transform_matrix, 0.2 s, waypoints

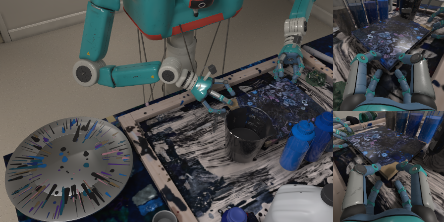R 408 -64 31, 64 65 -41, 30 -70 -64, 47, tips 0 -31 123, 30 0 123, 0 30 123, -30 0 123. L 412 190 31, 65 -64 -41, -29 -70 65, 47, tips 0 31 123, 30 0 123, 0 -29 123, -30 0 123. Camera 994 -601 799, -61 32 -73, 47 88 0
right matrix: 0.708 0.300 0.639 0.408 -0.288 -0.704 0.649 -0.064 0.645 -0.644 -0.412 0.031; gripper: 0.047; thumb: 0.000 -0.031 0.123; index: 0.030 0.000 0.123; middle: 0.000 0.030 0.123; ring: -0.030 0.000 0.123
left matrix: 0.707 -0.288 0.646 0.412 0.301 -0.703 -0.644 0.190 0.640 0.650 -0.411 0.031; gripper: 0.047; thumb: 0.000 0.031 0.123; index: 0.030 0.000 0.123; middle: 0.000 -0.029 0.123; ring: -0.030 0.000 0.123

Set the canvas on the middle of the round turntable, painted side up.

right matrix: 0.709 0.298 0.639 0.416 -0.288 -0.705 0.648 -0.060 0.643 -0.644 -0.414 0.031; gripper: 0.049; thumb: 0.000 -0.030 0.123; index: 0.031 0.000 0.123; middle: 0.000 0.032 0.123; ring: -0.032 0.000 0.124
left matrix: 0.709 -0.286 0.645 0.419 0.303 -0.702 -0.645 0.186 0.637 0.653 -0.411 0.030; gripper: 0.049; middle: 0.000 -0.031 0.124
